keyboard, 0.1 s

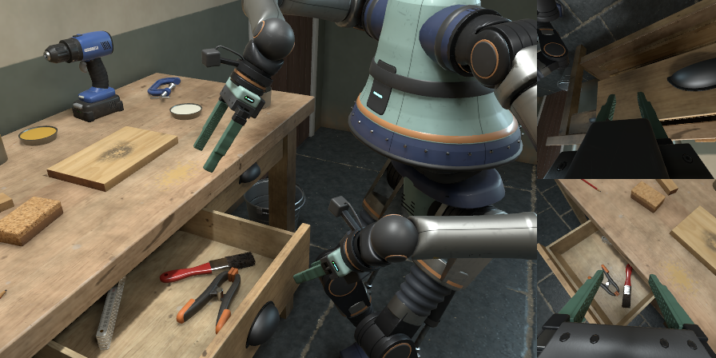R -116 362 744, -54 82 -18, -31 0 95, 80. L 69 573 671, -49 71 51, -73 -1 -68, 38. Camera 644, -1 49 87, 100 1 0

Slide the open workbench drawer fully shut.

L> f1
